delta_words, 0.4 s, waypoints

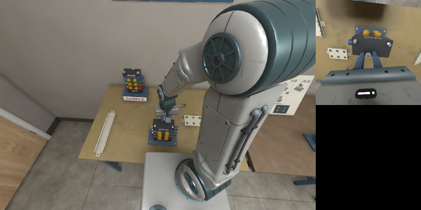R 42 590 339, 1 100 0, -99 1 -11, 24. Base. Camera 808, 0 80 59, 100 0 0

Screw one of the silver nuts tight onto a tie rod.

R right 1 away 1 ccw 54 B500500500
